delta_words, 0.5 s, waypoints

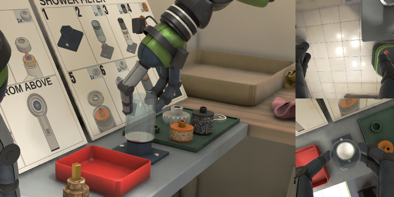R 2 224 825, -27 92 29, 71 -2 71, 44, tips 0 -30 145, 12 30 147, -12 30 146. L -159 192 348, -17 99 -1, 65 12 75, 126, tips 0 75 145, 12 -74 147, -12 -74 147. Base. Camera 1179, 1 25 97, 100 -5 0

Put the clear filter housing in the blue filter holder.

R right 0 open 81t500456501i500543500m500543500 B500500500
